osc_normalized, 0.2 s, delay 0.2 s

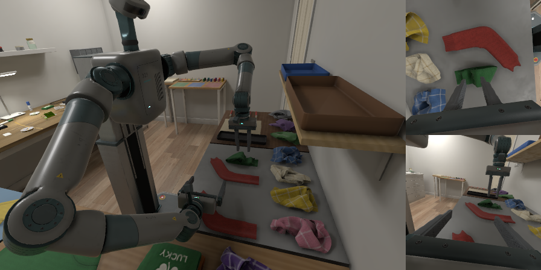R 409 -172 832, 0 98 -21, 100 0 0, 127. L 528 100 845, 7 0 -100, -100 6 -7, 43. Camera 591 -769 1377, -27 85 -46, 96 28 -5

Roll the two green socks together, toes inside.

[0.000, 0.000, 0.000, 0.000, 0.000, 0.000, -0.99, -0.060, 0.009, -0.058, 0.003, -0.042, 0.018, 0.55]
